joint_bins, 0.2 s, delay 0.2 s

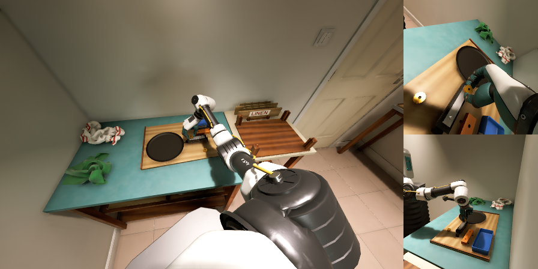R joints 38 26 65 58 -98 -77, 530 -346 880, 0 0 -100, 30 95 0, 17, tips 15 31 124, 24 63 125, 6 63 124, -10 43 56, -22 42 51. Torso joints 391. Base. Head -38 47. Camera 62 -55 1493, 53 -42 -74, -62 -79 1

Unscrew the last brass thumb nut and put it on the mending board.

122 131 142 132 129 143 6 128 128 128 128 128 128 128 128 128 128 128 128 128 128 128 128 128 128 128 128 128
